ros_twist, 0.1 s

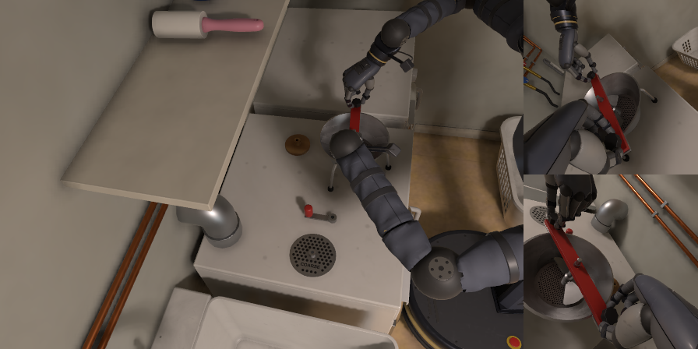R 486 -289 1017, -1 0 -100, 92 39 0, 10, tips 15 30 124, 16 66 125, 6 44 65, -9 40 58, -21 40 53. L 513 -67 1017, 0 1 -100, 12 99 1, 11, tips 16 -29 124, 15 -65 125, 7 -44 65, -10 -41 57, -22 -41 52. Base. Camera 591 599 1915, 15 -57 -81, -99 -7 -13

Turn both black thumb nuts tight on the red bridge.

right_twist: {linear: {x: 0.000, y: 0.000, z: 0.000}, angular: {x: 0.00, y: -0.01, z: -1.81}}
right_gripper: {position: 0.000}
right_thumb: {thumb_x: 0.000, thumb_y: 0.000, thumb_z: 0.000}
right_index: {index_x: 0.000, index_y: 0.000, index_z: 0.000}
right_middle: {middle_x: 0.000, middle_y: 0.000, middle_z: 0.000}
right_ring: {ring_x: 0.000, ring_y: 0.000, ring_z: 0.000}
right_little: {little_x: 0.000, little_y: 0.000, little_z: 0.000}
left_twist: {linear: {x: 0.000, y: 0.000, z: 0.000}, angular: {x: 0.01, y: 0.01, z: -1.83}}
left_gripper: {position: 0.000}
left_thumb: {thumb_x: 0.000, thumb_y: 0.000, thumb_z: 0.000}
left_index: {index_x: 0.000, index_y: 0.000, index_z: 0.000}
left_middle: {middle_x: 0.000, middle_y: 0.000, middle_z: 0.000}
left_ring: {ring_x: 0.000, ring_y: 0.000, ring_z: 0.000}
left_little: {little_x: 0.000, little_y: 0.000, little_z: 0.000}
cmd_vel: {linear: {x: 0.000, y: 0.000}, angular: {z: 0.00}}
